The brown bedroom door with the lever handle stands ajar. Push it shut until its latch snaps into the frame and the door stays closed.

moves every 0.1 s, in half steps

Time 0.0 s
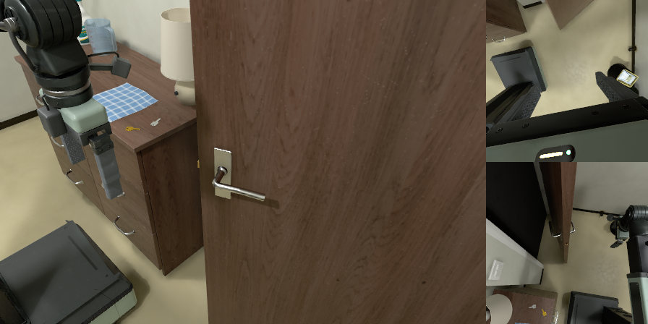C540 R439606363500600499572500431110e419539378

R500500500500500500460
R508500502501504497460
R520500509503510493460
R534498514507516489500
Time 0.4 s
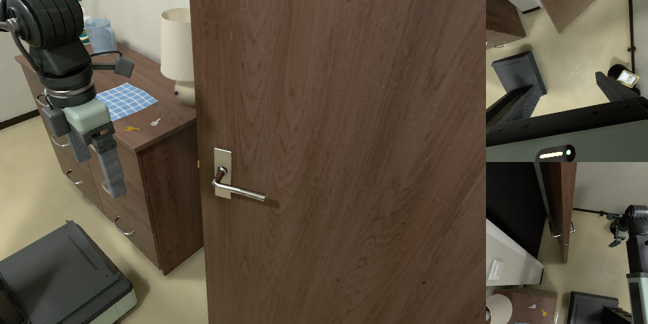C540 R442606364503600501569498427107e419539378

R547496520511522484500
R556494522515526482463
R558492523515528482500
R560490522516528483500
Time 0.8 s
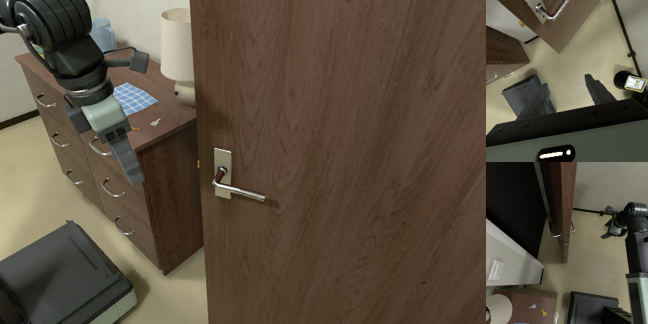C540 R454604368517598508553498415070e422539377

R559488525517528482500
R559486525518528484500
R559484525519530486500
R560482522519530486500
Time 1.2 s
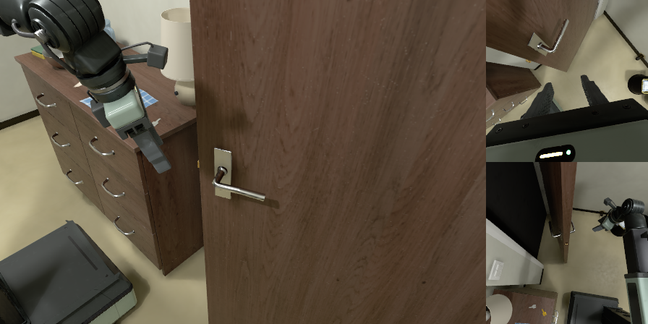C540 R467602373530594516533506406055e426539377

R558482523521528488500
R558482523520528490500
R560482522520530490500
R558482523521530492500
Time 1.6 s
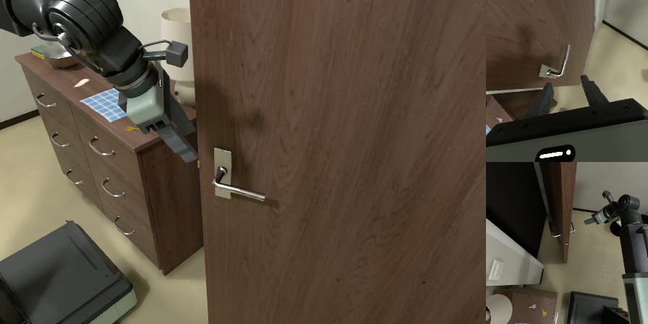C540 R480598378541589522512518402055e431539377

R558480523522528494500
R558482523523528495500
R560482522523528495500
R560482522524528497500
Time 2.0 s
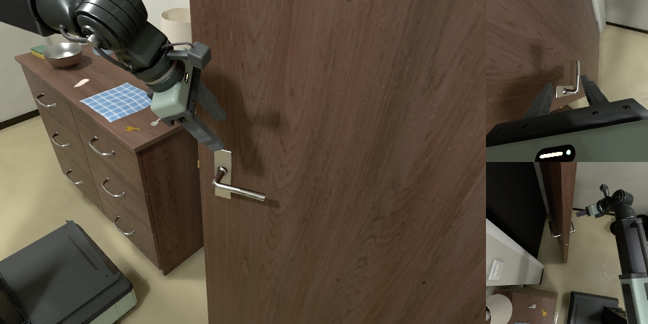C540 R493594382549583526493534406055e438539378

R558482523524528497500
R554482519522526498500
R545484517520522497500
R536488513515518498500
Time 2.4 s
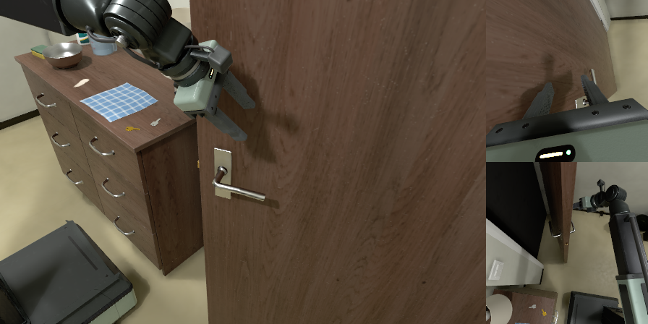C540 R504591386555578529477548416055e445539379

R527490509512512500500
R516494507506506499500
R507496503502502499500
R500498500
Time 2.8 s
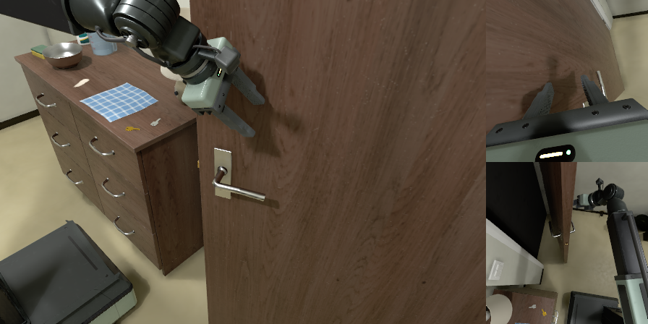C540 R507590387556577530473552419055e448539380

hold
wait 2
R500500500
R500506500e500506500
R500516500e500516500
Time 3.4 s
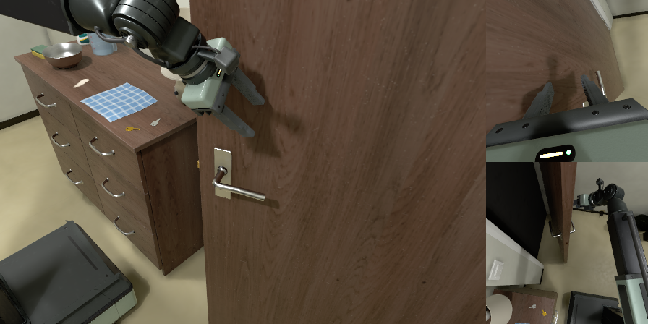C540 R507591387556577530473552419055e447539380

R500528500e500528500
R500538500e500538500
R500546500e503542501
R500554500e507544503
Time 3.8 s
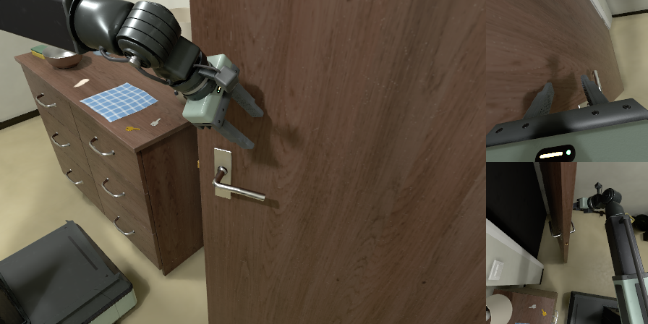C540 R507598387556577530473551419055e448547380

R500556500e507544503
R500554500e504544502
R500550500e501544502
R500550500e500544500
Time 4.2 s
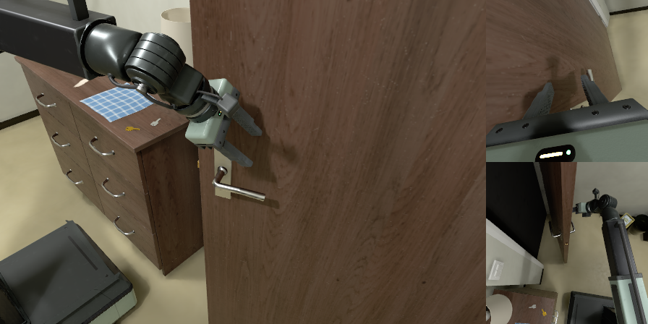C540 R507609387555578530472550418055e448557380

R500552500e503544501
R500552500e501544502
R500550500e501544502
R500548500e500544500
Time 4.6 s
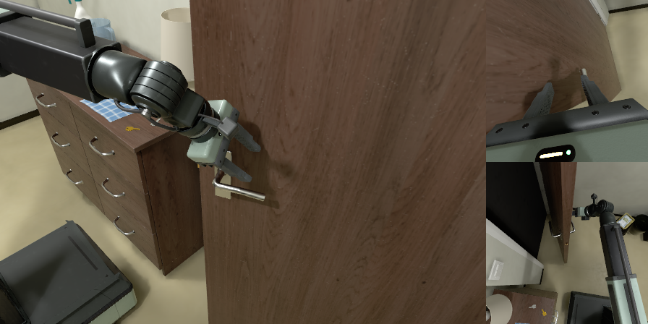C540 R507619387555578529472550418055e448567380

R500550500e501544502
R500552500e503544501
R500552500e503544501
R500550500e500544500
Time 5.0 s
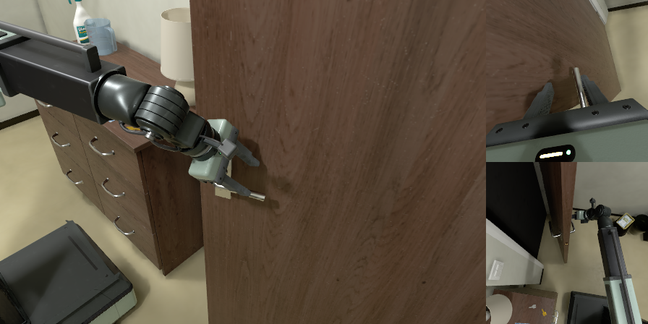C540 R507629387555578529472550418055e448577380

R500550500e500544500
R500550500e501544502
R500548500e500544500
R500538500e495544499
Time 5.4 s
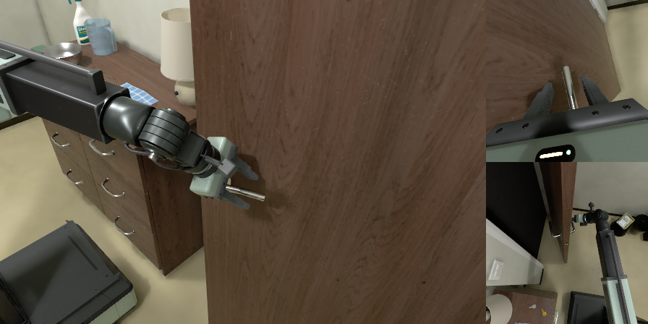C540 R507639387555578530472551418055e448587380

R500526500e493532497
R500514500e497516499
hold
hold
